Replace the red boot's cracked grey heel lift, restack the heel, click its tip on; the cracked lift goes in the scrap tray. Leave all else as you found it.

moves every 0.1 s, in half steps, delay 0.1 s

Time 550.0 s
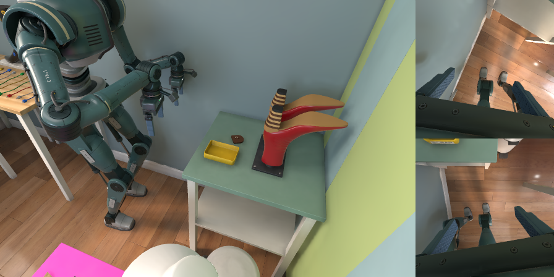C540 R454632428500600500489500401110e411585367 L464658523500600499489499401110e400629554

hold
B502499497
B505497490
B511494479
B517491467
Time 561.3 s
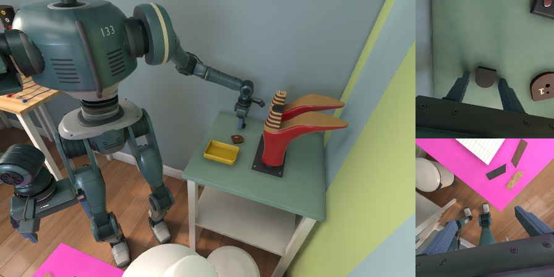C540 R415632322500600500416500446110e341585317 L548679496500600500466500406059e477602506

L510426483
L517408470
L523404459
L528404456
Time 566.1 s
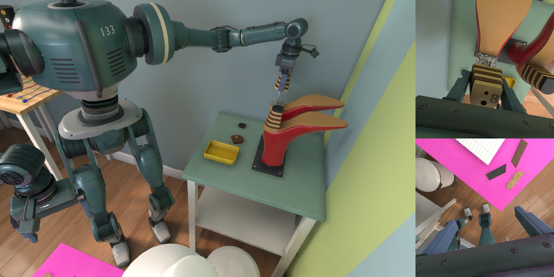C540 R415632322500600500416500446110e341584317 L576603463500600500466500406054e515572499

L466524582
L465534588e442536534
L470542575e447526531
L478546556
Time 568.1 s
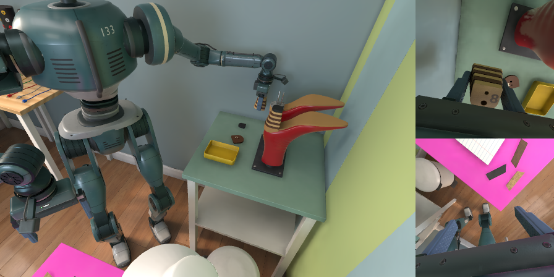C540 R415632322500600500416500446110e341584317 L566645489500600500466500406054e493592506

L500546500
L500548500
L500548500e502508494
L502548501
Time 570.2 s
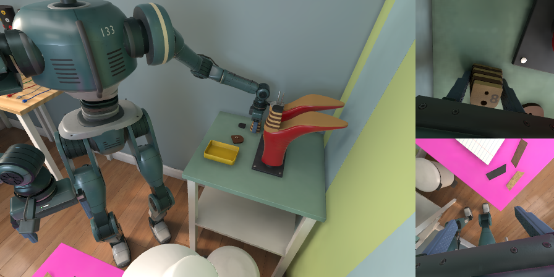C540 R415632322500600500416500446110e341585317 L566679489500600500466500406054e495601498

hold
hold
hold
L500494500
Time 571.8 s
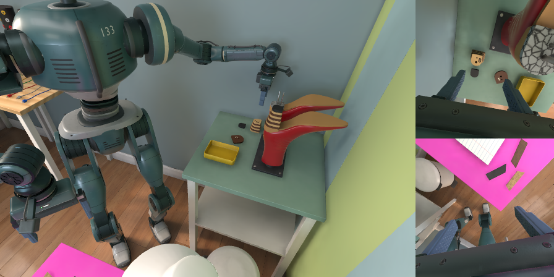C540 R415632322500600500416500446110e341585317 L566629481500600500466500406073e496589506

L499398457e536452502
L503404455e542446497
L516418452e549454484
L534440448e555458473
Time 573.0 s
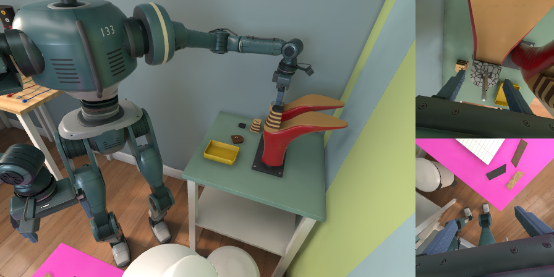C540 R415632322500600500416500446110e341585317 L577622462500600500466500406073e513574500

L500516500
hold
hold
hold
L499498502500500500460
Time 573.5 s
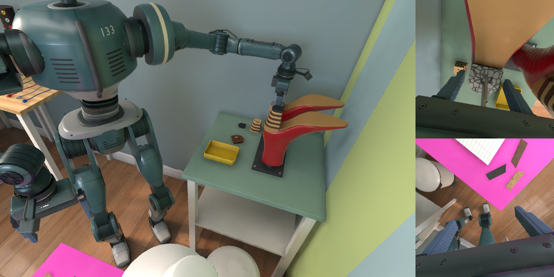C540 R415632322500600500416500446110e341585317 L577625461500600500466500406073e513575500

L499500502500500500460
L500500500500500500460
L500500500500500500460
L500500500500500500490
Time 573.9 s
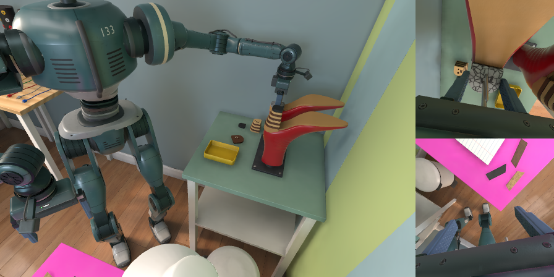C540 R415632322500600500416500446110e341585317 L577625462500600500466500406057e513575500

L500500500500500500490
L500500500500500500490
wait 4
L500484500
L500468500
L501448498
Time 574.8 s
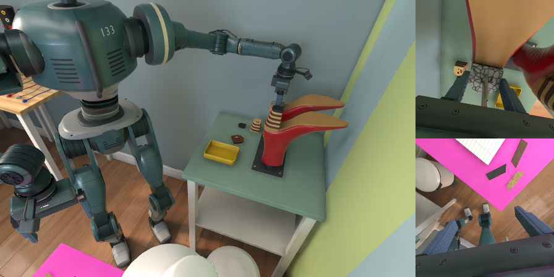C540 R415632322500600500416500446110e341585317 L577624462500600500466500406057e513575500

L500434500
L500426500
L497428498
L482436497502508501500
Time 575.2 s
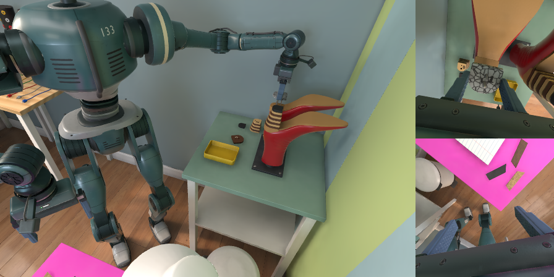C540 R415632322500600500416500446110e341585317 L577612462500600500466500406057e514573499

L464448498500518500500
L435476497500534500500
L416508493502546501500e455522534
L415542484502552501500e449514539
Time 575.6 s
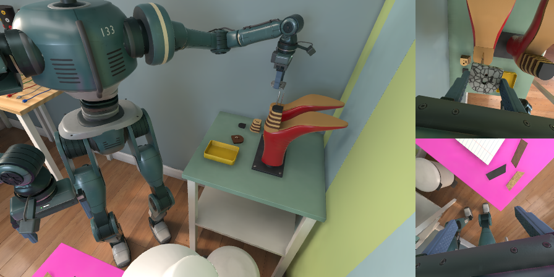C540 R415632322500600500416500446110e341585317 L570601461501600500454500411057e512575501

L425566477500554503500e453512533
L436582472500554503500e458522523
L440586470499554502500e462528514
L440586470499554502500e463526513
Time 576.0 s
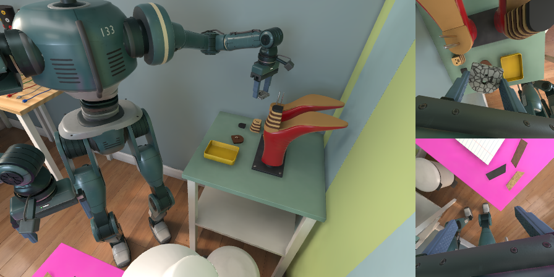C540 R415632322500600500416500446110e341585317 L554613457500600501424501435057e503579507

L440584470499554502500
L440586470500554500500
L440586470500554500500e474520505
L440584470499554502500e470540497
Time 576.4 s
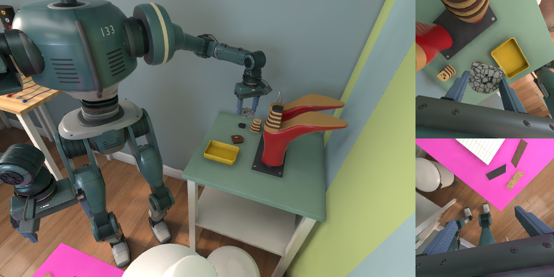C540 R415632322500600499416500446110e341584317 L541631450500600501405501469057e496582510

L440584470499554502500e476534495
L440584470500554500500
L441584472500552500500
L451584476500546500500
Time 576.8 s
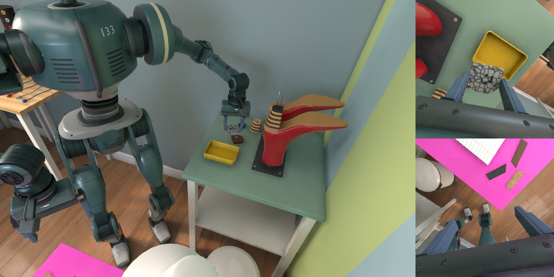C540 R415632322500600500416500446110e341585317 L529649444500600500400500508057e492588509

L461580481499536502500
L478564489499520502500
L491544496
L498522499
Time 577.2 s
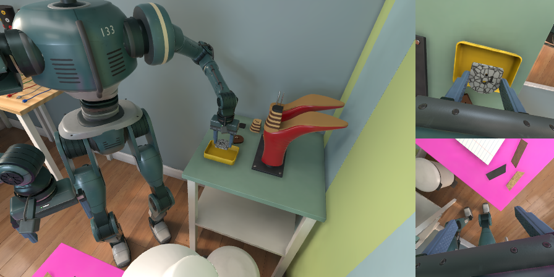C540 R415632322500600500416500446110e341585317 L521665440500600500406500533057e494590507

hold
L502500501
hold
hold
hold
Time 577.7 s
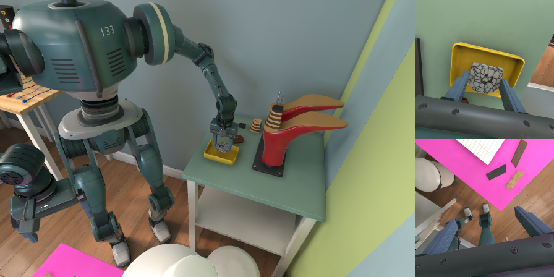C540 R415632322500600500416500446110e341585317 L520668440500600500406500533057e494591506

L498512499
L498526499
L500540497
L500544497
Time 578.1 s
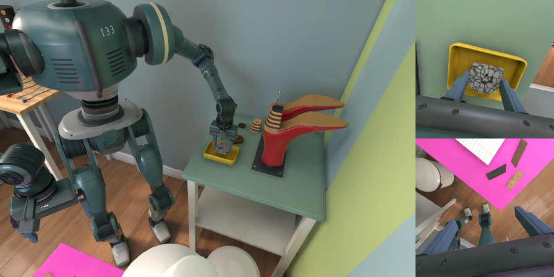C540 R415632322500600500416500446110e341585317 L520671439500600500406500533057e494592506

L500538500
L499524502
L500512500
L498506499500500500510
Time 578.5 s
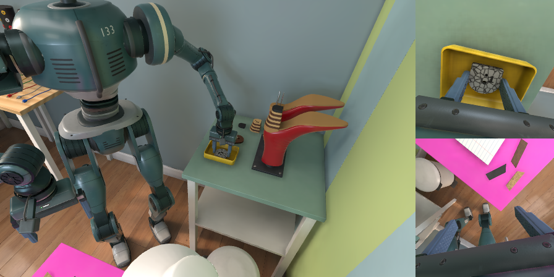C540 R415632322500600499416500446110e341584317 L520678439500600500406500533057e493595504

L500504500500500500507
hold
hold
L500498500
L500484500
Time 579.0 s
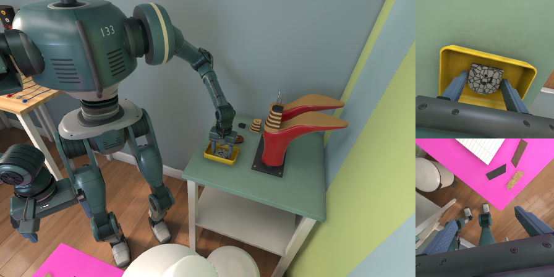C540 R415632322500600500416500446110e341585317 L520678439500600500406500533064e493595504

L502466501500502500518
L505444506500508500500
L511436516500518500500e509458522
L527460537502542501500
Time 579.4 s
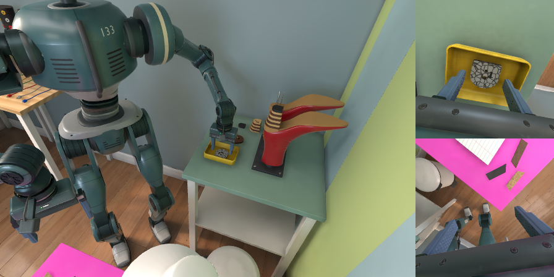C540 R415632322500600500416500446110e341585317 L521672440501600500406501535076e494591506

L543494557502564501500e503456522
L553512569502574501500e484480518
L554516572500576500500e466504515
L554516572500578500500e466514509
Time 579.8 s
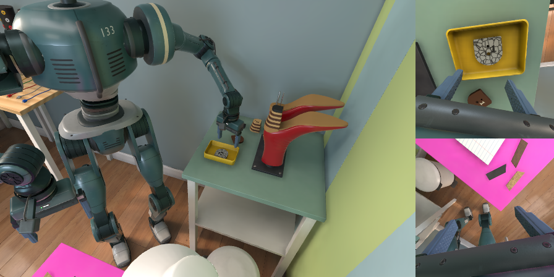C540 R416632322500600500416500446110e341585317 L528668450500600500427500568082e494583510

L550518570500576500500e469520505
L543528557500562500500e482522497
L531540543502546501500e499516492
L518540523501526498500
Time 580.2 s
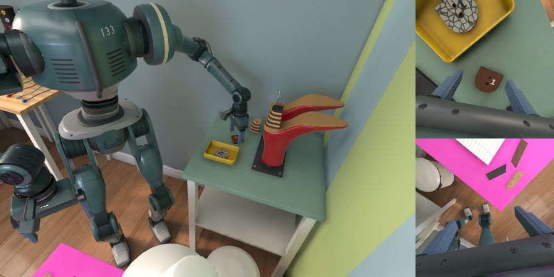C540 R415632322500600500416500446110e341585317 L538672464500600500469500595082e488587511

L507534508501510498500
L500522500
hold
hold
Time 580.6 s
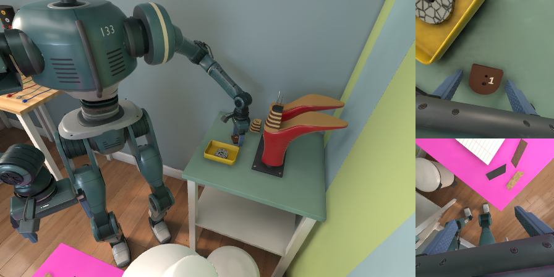C540 R415632322500600500416500446110e341584317 L541679467500600500481500598082e489589509

hold
L502498501
L503498500499502502460
L503500500499502502460
L503500500500500500460
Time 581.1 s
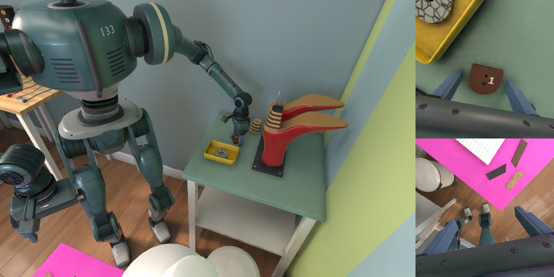C540 R415632322500600500416500446110e341584317 L541679467500600500481500598080e490589510

L500500500500500500460
L500500500500500500460
L500500500500500500490
L500500500500500500490
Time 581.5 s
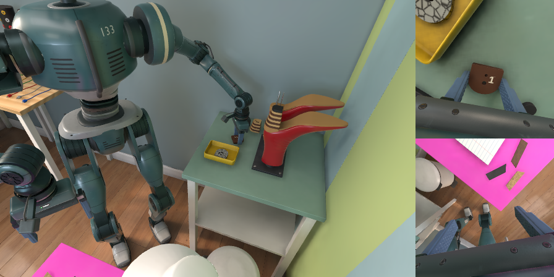C540 R415632322500600500416500446110e341584317 L541679467500600500481500598057e490589509

L500500500500500500490
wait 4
L500484500
L500466500500496500500
L507442500500482500500e477506508
L513422502500462500500e464528501
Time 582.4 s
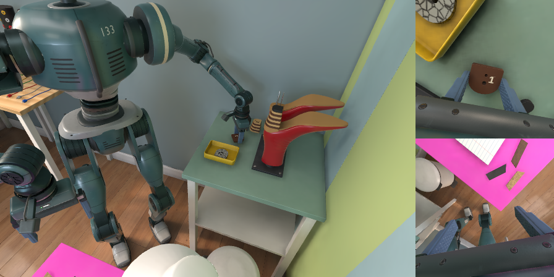C540 R415632322500600500416500446110e341584317 L541676467500600500480500598057e489588510

L519412504500444500500e466534495
L524412505500432500500e486520492
L525412506500428500500e500510493
L525412506500428500500
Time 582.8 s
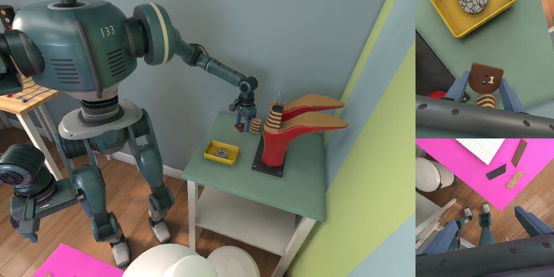C540 R415632322500600499416500446110e341585317 L545659468500600499447501585057e483593510

L525412503500428500500
L525412503500426500500e526490495
L525412503500426500500
L526412505500428500500
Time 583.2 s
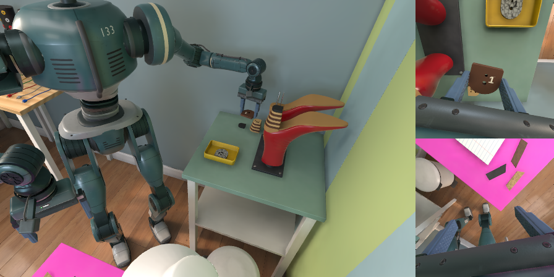C540 R415632322500600500416500446110e341585317 L549643469500600499415501553057e486593509

L526414505500428500500e537474497
L526414505500428500500e540462503
L524412505500428500500e542458501
L524412505500426500500e540454500
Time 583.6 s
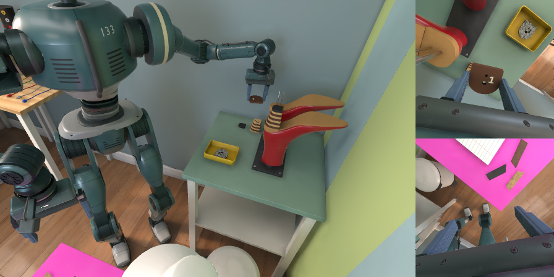C540 R415632322500600500416500446110e341585317 L555622470500600499400500497057e494588508

L526414502500426500500e541456495
L530420500500428500500e542458491
L537436490500428500500e545456486
L547452480500428500500e550454480
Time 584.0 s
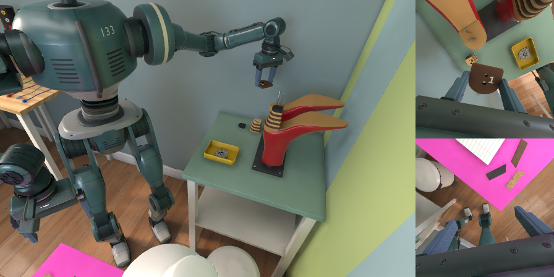C540 R415632322500600500416500446110e341585317 L561604471500600499415500447057e502579507

L558474466501428498500e555458469
L564492458501430498500e553460465
L552518464501446498500e539472471
L535536476498466499500e517496483
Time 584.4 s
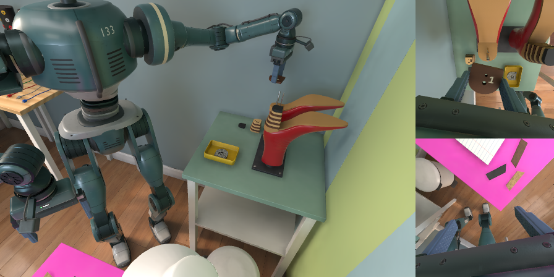C540 R415632322500600500416500446110e341585317 L572598465500600500452500412057e513570502

L517542490498484499500
L505534496
L500520500
hold
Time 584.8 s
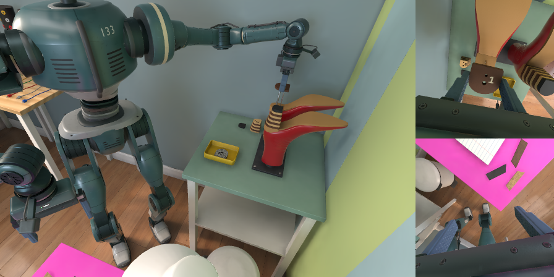C540 R415632322500600499416500446110e341585317 L577605462500600500467500406057e516569499

hold
hold
L500506500
L502514501500498500500
L500518503
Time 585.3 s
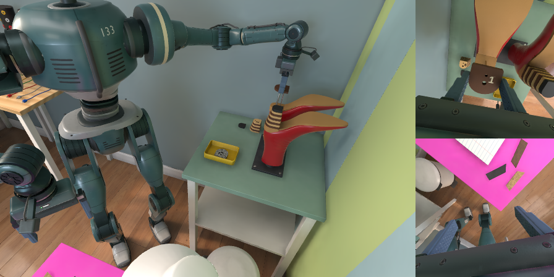C540 R415632322500600500416500446110e341585317 L577606461500600500467500406057e515570500

L499516502
hold
L500504500
hold
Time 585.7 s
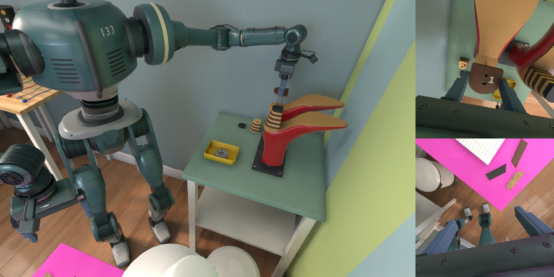C540 R415632322500600500416500446110e341585317 L577609462500600500467500405057e515571500

L500500500
L500500500
L500512500
L500528500
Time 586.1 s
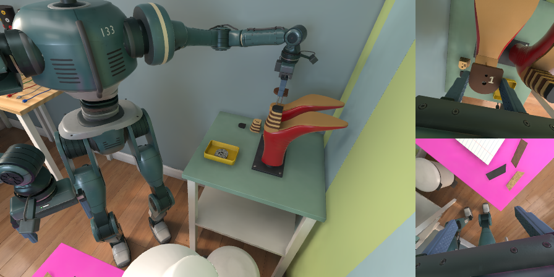C540 R415632322500600500416500446110e341585317 L577609462500600500467500405057e515571500

L500542500
L500550500
L500554500
L500550500
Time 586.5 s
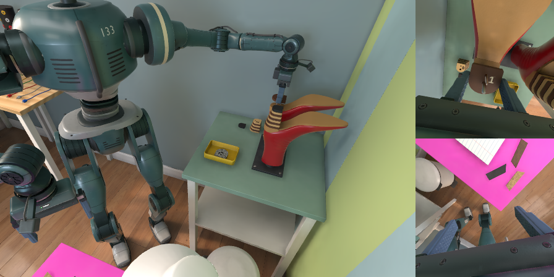C540 R415632322500600500416500446110e341585317 L577619462500600500467500405057e514572500

L500536500
L500524500
hold
L500504500
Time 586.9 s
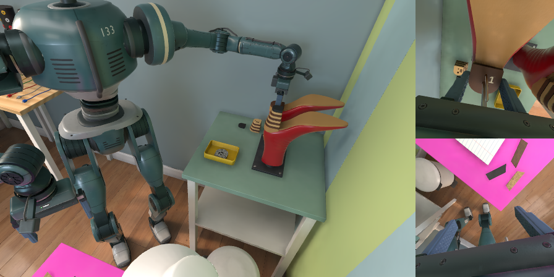C540 R415632322500600500416500446110e341585317 L577625462500600500467500405057e513573501

hold
hold
L500500500
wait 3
L500500500500500500511
hold
hold
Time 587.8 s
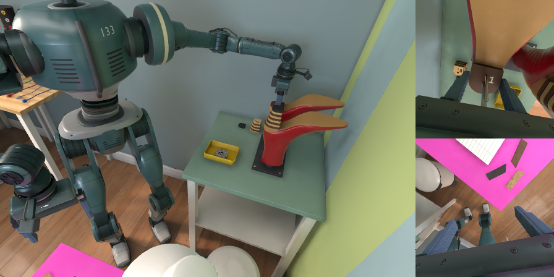C540 R415632322500600500416500446110e341585317 L577625462500600500468500405062e513574501

hold
L500494500
L500480500
L500460500
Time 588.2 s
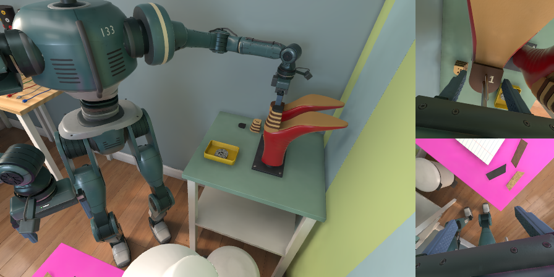C540 R415632322500600500416500446110e341585317 L577625462500600500468500405068e513574501

L500432500
L500412500500500500503
L497408500
L486430512
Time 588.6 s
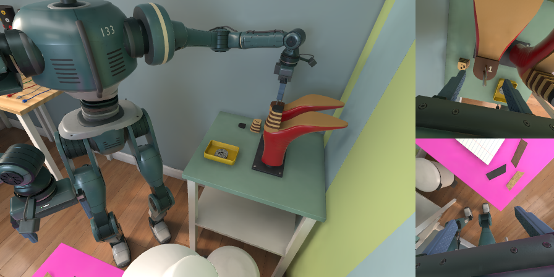C540 R415632322500600500416500446110e341585317 L577610462500600500467500405071e514572500

L463478533e473518520
L446522552e445538537
L446550562
L461564566500502500500
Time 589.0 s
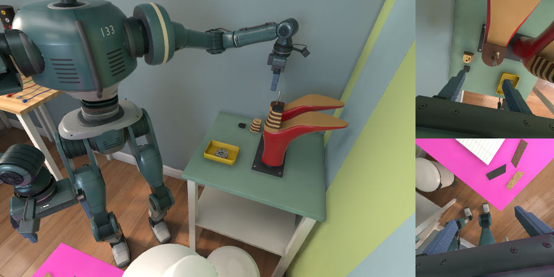C540 R415632322500600500416500446110e341585317 L569607469500600500468500405071e509575503

L481576566
L495586564
L504590558
L504592548
